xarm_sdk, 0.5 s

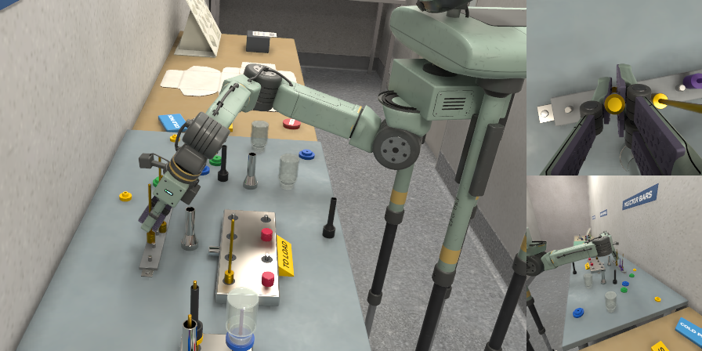R 826 104 62, 43 -20 -88, -42 -91 0, 4. Base. Camera 883 1099 715, -25 -85 -47, -97 24 7
arm.set_servo_cartesian([826.4, 103.9, 62.2, 179.8, -28.3, -24.5])
arm.set_gripper_position(28)
base.move(0.0, 0.0, 0.0)

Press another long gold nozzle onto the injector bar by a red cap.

arm.set_servo_cartesian([774.7, 141.4, 123.5, 179.9, -28.4, -20.5])
arm.set_gripper_position(0)
